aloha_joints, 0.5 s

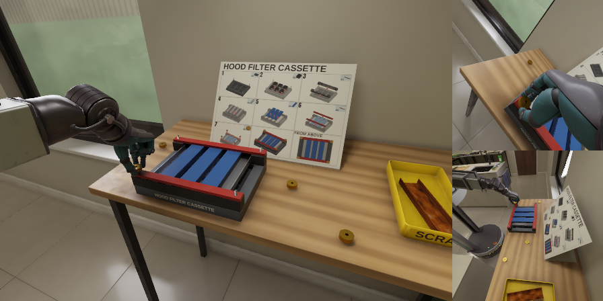R joints 24 85 77 19 -53 -32, 668 -204 84, -1 0 -100, 100 3 -1, 19, tips 14 30 121, 24 65 123, 6 64 122, -8 28 66, -17 30 58. Torso joints 709. Base. Camera 173 -515 425, 85 13 -50, 12 -99 -6
[0.411, 1.491, 0.077, 0.323, -0.924, -0.556, 0.21, 0.014, 0.030, 0.121, 0.024, 0.065, 0.123, 0.006, 0.064, 0.122, -0.008, 0.028, 0.066, -0.017, 0.030, 0.058, 0.709, 0.000, 0.000, 0.000]

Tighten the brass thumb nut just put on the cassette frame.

[0.199, 1.492, 0.084, -0.541, -1.097, 1.020, 0.05, 0.017, 0.040, 0.118, 0.023, 0.059, 0.122, 0.006, 0.060, 0.121, -0.008, 0.028, 0.063, -0.016, 0.031, 0.057, 0.710, 0.000, 0.000, 0.000]
